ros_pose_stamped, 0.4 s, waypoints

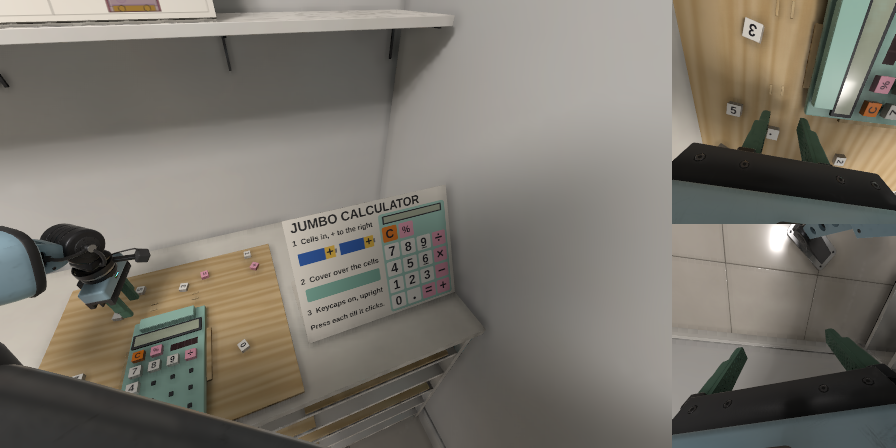R 40 -338 445, 1 0 -100, 62 79 0, 110. L 366 583 863, 1 -1 -100, -90 -44 0, 38. Base. Head 12 41. Camera 113 18 1438, 74 16 -66, 21 -98 0
right_pose: {position: {x: 0.0402, y: -0.3376, z: 0.4448}, orientation: {x: 0.328, y: 0.945, z: 0.002, w: 0.002}}
right_gripper: {position: 0.1100}
left_pose: {position: {x: 0.3664, y: 0.5826, z: 0.8634}, orientation: {x: 0.850, y: -0.527, z: 0.004, w: 0.001}}
left_gripper: {position: 0.0384}
base: {forward: 0.0000, left: 0.0000, turn_left: 0.000}
head: {pan: 0.210, tilt: 0.715}

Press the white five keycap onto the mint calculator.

right_pose: {position: {x: 0.0396, y: -0.3381, z: 0.4455}, orientation: {x: 0.328, y: 0.945, z: 0.002, w: 0.002}}
left_pose: {position: {x: 0.4254, y: 0.6320, z: 0.8534}, orientation: {x: 0.839, y: -0.544, z: 0.003, w: -0.004}}
base: {forward: 0.0000, left: 0.0001, turn_left: 0.000}
